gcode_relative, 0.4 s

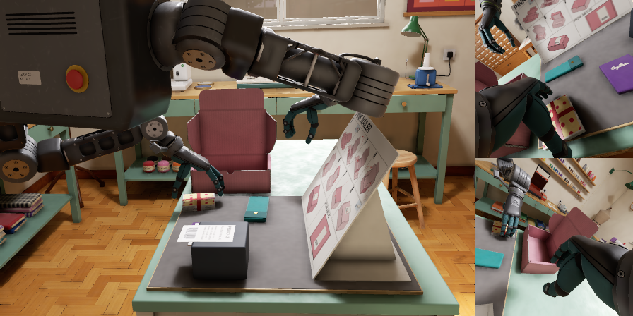R 551 -288 994, 4 17 -98, 20 96 18, 46, tips 15 17 125, 21 78 125, 4 77 125, -12 78 122. L 355 -50 864, -1 0 -100, -48 88 1, 96, tips 15 17 120, 21 -110 122, 4 -111 123, -13 -111 119. Base. Camera -751 -615 1362, 88 35 -31, 36 -93 -3

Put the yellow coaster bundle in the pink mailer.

T2 G91 G1 X-0.3 Y-0.7 Z-19.9 A0.0 B0.0 C-0.1 S96.0
